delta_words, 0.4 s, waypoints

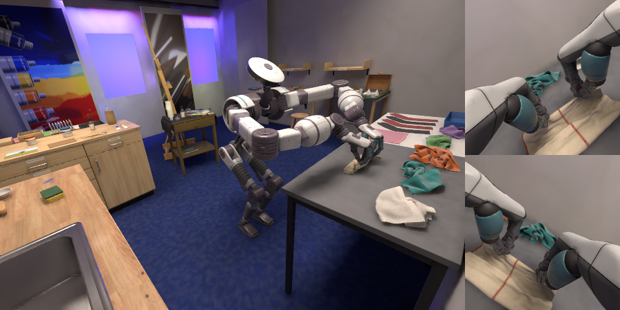R 640 540 1013, 21 98 -3, 73 -17 -66, 0, tips 21 49 154, 30 61 154, 6 60 154. L 733 544 1091, -1 98 -21, -52 17 84, 0, tips 20 -50 154, 31 -61 155, 6 -63 155. Base. Camera 1407, -3 41 91, 100 8 0

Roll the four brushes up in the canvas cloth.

R left 13 up 6 away 15 tipnear 2 tipright 2t501510497i499495498m501498499 L left 12 up 4 away 14 tipnear 3 tipright 2t503491497i499506498m501503499
